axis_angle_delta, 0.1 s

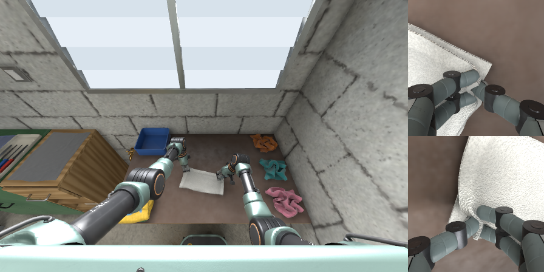R 478 -108 38, 3 31 -95, -15 94 30, 0, tips 0 -5 141, 12 9 145, -12 9 145. L 537 112 37, -14 -11 -98, 97 17 -16, 0, tips 0 4 142, 12 -5 144, -12 -5 144. Base. Head 0 50. Camera 133 0 857, 64 0 -77, 0 -100 0

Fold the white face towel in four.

right position: -0.1 0.0 0.0; thumb: 0.0 2.0 -1.3; index: 0.0 -2.0 -1.0; middle: 0.0 -2.0 -1.0
left position: -0.1 0.0 0.1; rotation: -0.29 -0.95 0.10 0.1; thumb: 0.0 -2.3 -1.5; index: 0.0 1.9 -1.0; middle: 0.0 1.7 -0.9
base: 0.0 0.0 0.0
head: 0.0 -0.1
